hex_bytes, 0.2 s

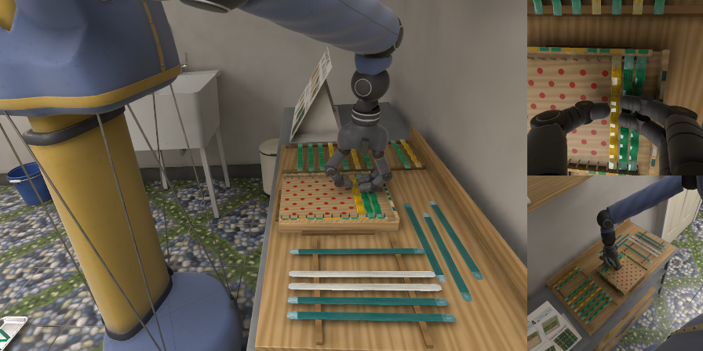R 189 449 766, -6 99 10, 99 7 -12, 12, tips 0 -19 159, 15 16 160, -15 16 161. Base. Camera 499, -4 46 89, 100 9 0

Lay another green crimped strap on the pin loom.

800800800800800800E7C800800800800800800800800800800800800
